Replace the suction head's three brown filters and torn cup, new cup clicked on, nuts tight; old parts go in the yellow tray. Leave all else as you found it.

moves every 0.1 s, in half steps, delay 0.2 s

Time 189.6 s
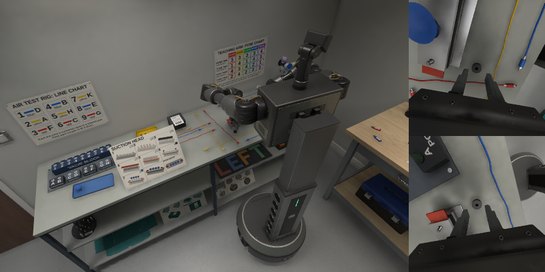C544 R602800599500600500523500403037e651694606 L537800579500600500539500408039e491701553

hold
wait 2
R499518499 L501518499
R499536499 L499538499
R499548499 L499548499
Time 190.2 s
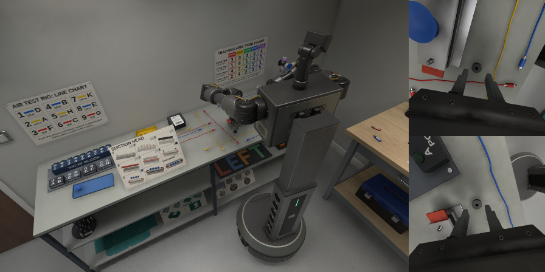C544 R602800599500600500523500403037e651694606 L537800579500600500539500408039e491701553

R499542501 L499542501
R500536500 L500536500
R499526499 L500526500
R500514497 L501514499
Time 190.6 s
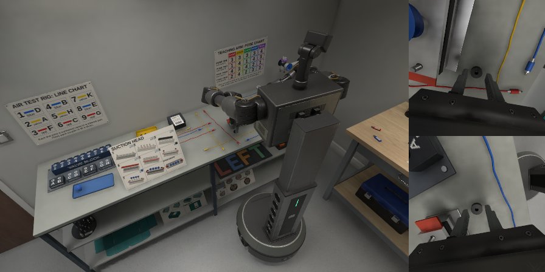C544 R602808599500600500523499403037e649700605 L537808579500600499539499408039e493707552

hold
hold
R500500500500500500485 L500500500500500500483
hold
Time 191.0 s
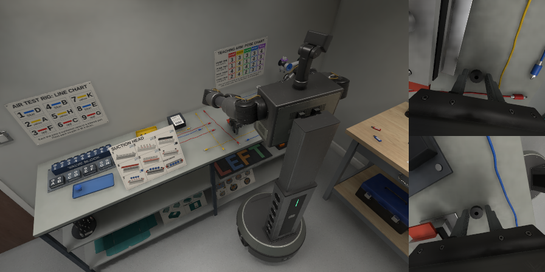C544 R602812598500600500523500403037e649703604 L537812579500600499539500408039e494709551

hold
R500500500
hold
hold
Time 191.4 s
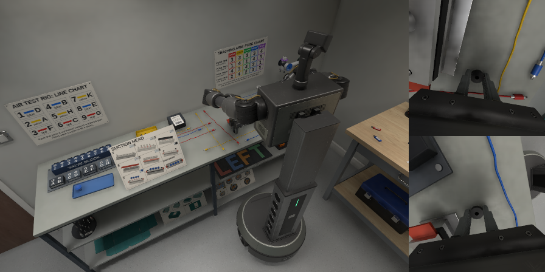C544 R602812599500600500523500403026e649703604 L537812579500600499539500408026e494709551

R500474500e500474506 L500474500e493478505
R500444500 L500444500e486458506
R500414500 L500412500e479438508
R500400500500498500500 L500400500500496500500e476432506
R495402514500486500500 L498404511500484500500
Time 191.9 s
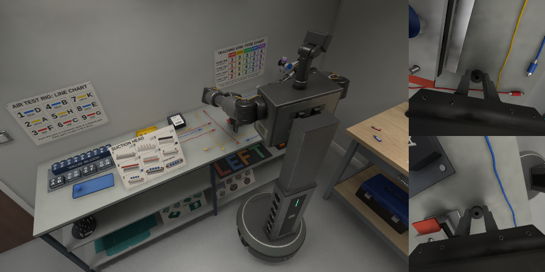C544 R602807599500600500523500403026e649699605 L537807579500600500539500408026e493705552

R488416532500470500500 L496422523500468500500
R478448552499442499500 L492450533499442501500
R469474568499422499500 L490476539499422501500e509480508
R467490573500418500500 L491492543500410500500e516484512
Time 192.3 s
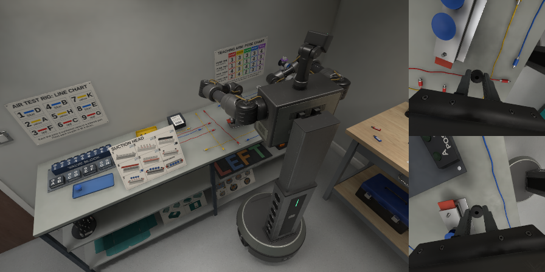C544 R601788601499600500533501406026e651684607 L536788581500600501549500413026e489693553

R470492570501424501500 L492494549501408499500e516496509
R480494549503444500500 L490494547500410500500e516510506
R488494532503464500500 L491494546500410500500e517512507
R494498513500484500500 L491498543501414501500e519512509
